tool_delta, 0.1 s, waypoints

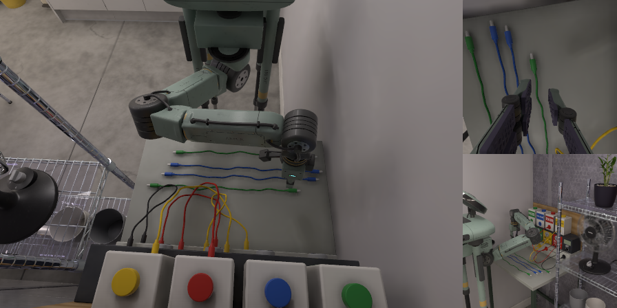R 158 662 253, 12 99 -3, -21 0 -98, 22. Base. Camera 802, -2 89 45, 100 2 0

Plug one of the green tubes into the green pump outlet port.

R529484557502501483500 B501500501
